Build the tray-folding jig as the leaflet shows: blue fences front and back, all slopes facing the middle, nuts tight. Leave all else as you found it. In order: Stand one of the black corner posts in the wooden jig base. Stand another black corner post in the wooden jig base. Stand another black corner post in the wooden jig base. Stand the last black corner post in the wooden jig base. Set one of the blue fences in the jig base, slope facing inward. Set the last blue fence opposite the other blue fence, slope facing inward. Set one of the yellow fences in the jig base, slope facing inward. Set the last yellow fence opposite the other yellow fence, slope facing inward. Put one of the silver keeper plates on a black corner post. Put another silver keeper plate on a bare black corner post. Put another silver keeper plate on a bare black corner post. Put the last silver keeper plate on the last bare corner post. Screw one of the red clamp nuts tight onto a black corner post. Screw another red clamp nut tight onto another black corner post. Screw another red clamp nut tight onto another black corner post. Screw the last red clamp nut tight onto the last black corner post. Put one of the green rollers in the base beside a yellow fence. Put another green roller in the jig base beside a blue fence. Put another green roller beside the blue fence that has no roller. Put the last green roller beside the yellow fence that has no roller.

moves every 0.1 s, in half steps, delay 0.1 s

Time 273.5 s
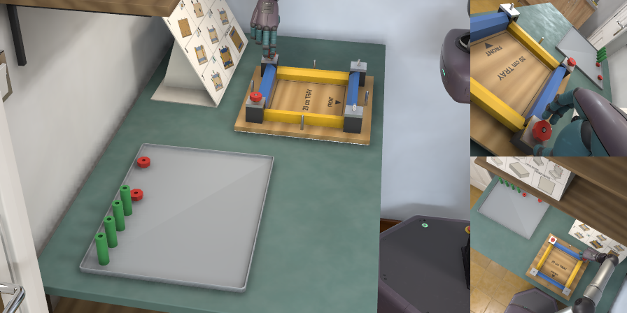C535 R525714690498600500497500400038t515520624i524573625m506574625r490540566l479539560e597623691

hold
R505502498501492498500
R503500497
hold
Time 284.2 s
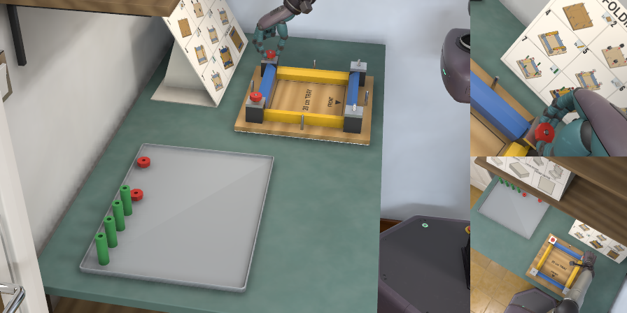C535 R526716689500600499401500511022t513527624i525563626m506565625r490541558l479540552e606596669

R504502499501568498500t505526491m499487495l500501499
R504502499503560499500e431540296
R504502499503558499500t506528490i496484495m499485495r499501499
R504502499502556501500t506529489m499485494
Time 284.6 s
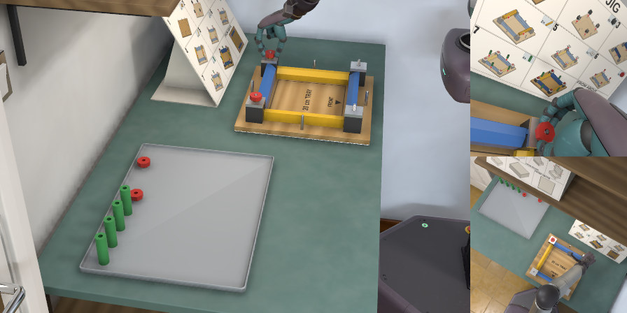C535 R526716689500600499415501552022t513528624i525564626m506566625r490542556l478542551e597597643

R504500499501560498500
R504500499501562498500
R503500499501564498500t506529489i497482494
R504500499503560499500
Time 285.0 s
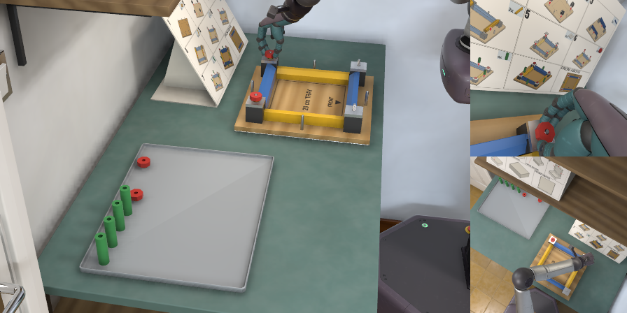C535 R526716689499600499437500578022t513528624i524564626m506566625r490543556l478542551e589614611

R504498499503542499500
hold
Rt509528489i497484494m499484493
R508500501499504497500
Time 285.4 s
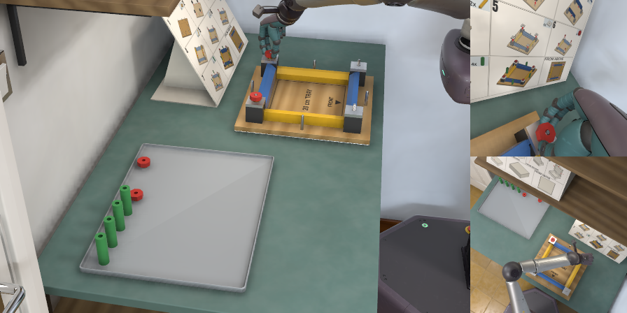C535 R525715689499600501460499592021t511528624i524563626m506567625r490543556l478542551e586630597

Rt510528490m499484494
hold
hold
R506500500499532497500
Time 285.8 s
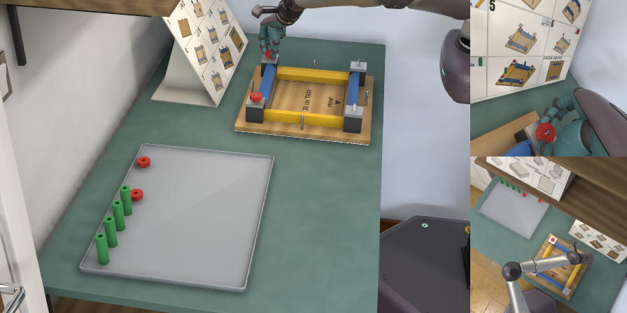C535 R525715689499600500461499592022t513529624i524563626m506567626r490543556l478542551e586631597

R506500500499558497500
R506500500499554496500
R508500501499534496500
Rt510527490
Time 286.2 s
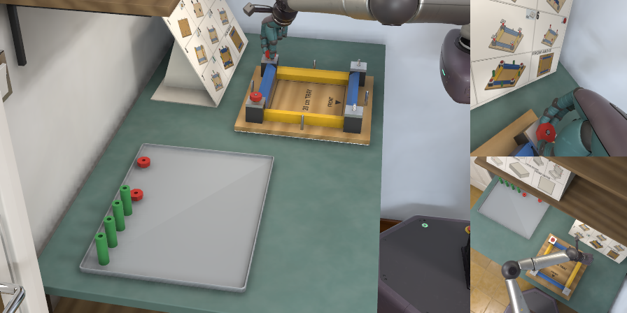C535 R525715689499600500482499598021t513529624i524563626m506567626r490543556l478542551e585641593

hold
hold
hold
R509502499499532497500e492544499
